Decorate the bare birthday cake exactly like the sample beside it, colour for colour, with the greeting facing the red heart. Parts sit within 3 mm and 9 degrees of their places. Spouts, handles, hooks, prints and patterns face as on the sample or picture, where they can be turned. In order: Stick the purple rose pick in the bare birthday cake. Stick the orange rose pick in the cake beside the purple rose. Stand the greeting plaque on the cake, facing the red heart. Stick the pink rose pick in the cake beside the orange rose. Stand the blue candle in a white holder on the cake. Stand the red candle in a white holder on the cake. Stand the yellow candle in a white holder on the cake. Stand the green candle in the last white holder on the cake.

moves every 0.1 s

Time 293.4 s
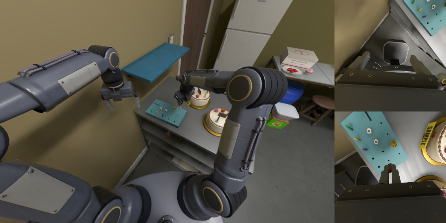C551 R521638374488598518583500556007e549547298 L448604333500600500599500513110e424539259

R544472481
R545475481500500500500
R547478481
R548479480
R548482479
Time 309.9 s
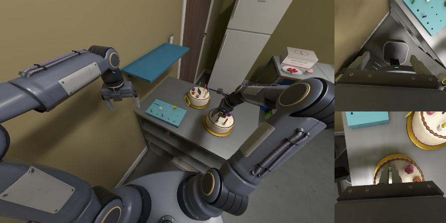C551 R574650363468593519551500586007e578550289 L448604334500600500599500513110e424539259

hold
hold
hold
R499500499500500500512
hold
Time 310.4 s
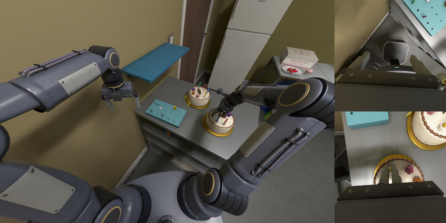C551 R574650363468593519551500586007e578550289 L448604334500600500599500513110e424539259

hold
hold
hold
R500499500
R500497499
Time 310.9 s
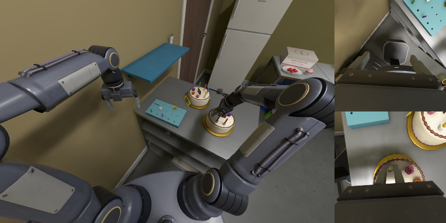C551 R574650363468593519551500586019e578550289 L448604334500600500599500513110e424539259

R500490499
R499481499
R499472499
R496469499
R482475502500500501500
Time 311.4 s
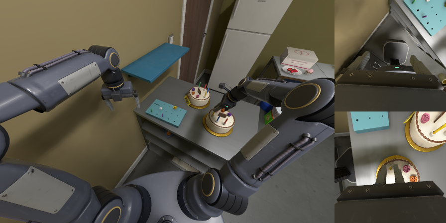C551 R573639363468593519551500586019e577547285 L448604334500600500599500513110e424539259

R465486505501500502500
R451496508501500502500
R445502509501500502500
R442506509501500502500
R442508509502500502500
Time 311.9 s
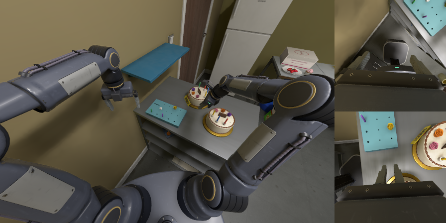C551 R547639368465591521551500586019e573546286 L448604334500600500599500513110e424539259

R443509509502500502500
R442510509502500502500e481503520
R442511509501500502500
R442512509501500503500
R443512509502500503500
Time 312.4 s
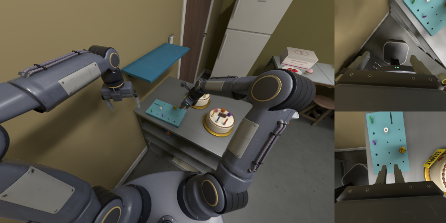C551 R518645373462589523551500586019e563548297 L448604334500600500599500513110e424539259

R445513508
R445513508502500502500
R444514509
R445516509501500503500
R446517509501500503500
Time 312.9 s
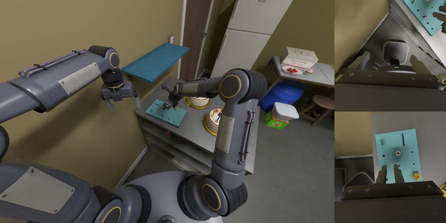C551 R489653378458588524551500586019e549554308 L448604333500600500599500513110e424539259

R448519508502500503500
R453519507502500502500
R468519505
R483516503501500501500
R494509501
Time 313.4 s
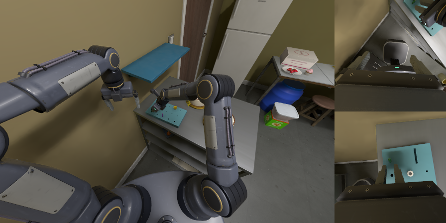C551 R472662381456586526551500586019e536562317 L448604333500600500599500513110e424539259

hold
hold
hold
hold
R501500499
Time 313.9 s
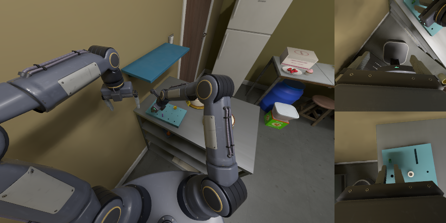C551 R472663381456586526551500586019e535563317 L448604333500600500599500513110e424539259

R502500499
hold
hold
R499500500
R492507504
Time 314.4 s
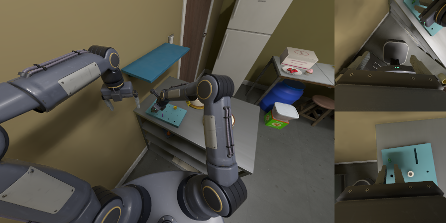C551 R472663381456586526551500586019e535563317 L448604333500600500599500513110e424539259

R485515507
R485516507
R490510505
R496504502501501501500
hold
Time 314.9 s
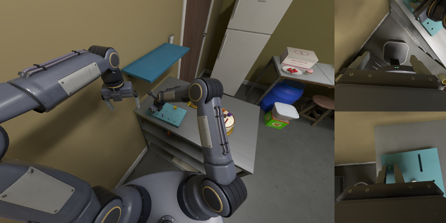C551 R466669384456586527552500586019e530569321 L448604333500600500599500513110e424539259

hold
R500498500500500500481
hold
R500499499
hold
